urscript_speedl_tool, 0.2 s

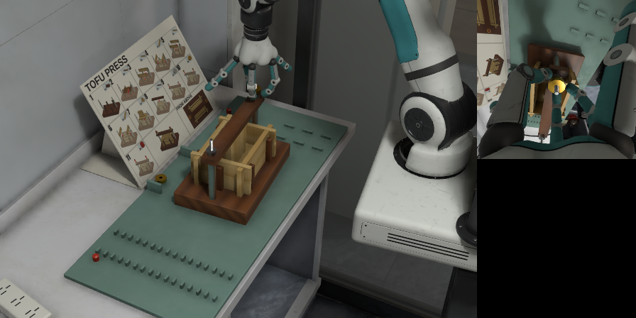R 44 988 1570, 0 100 0, 41 0 -91, 35, tips 0 -25 147, 112 -37 130, 15 21 147, -14 20 147, -111 -36 131. Base. Camera 1960, 0 61 79, 100 0 0

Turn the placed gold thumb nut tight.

speedl(in_tool([0.002, -0.002, -0.001, 0.00, 0.00, 0.04]), a=5)
rq_move(215)
set_thumb([0.000, 0.026, 0.000])
set_index([0.000, 0.000, 0.000])
set_middle([-0.015, -0.019, 0.000])
set_ring([0.015, -0.020, 0.000])
set_little([0.000, 0.000, 0.000])
set_base([0.000, 0.000, 0.00])
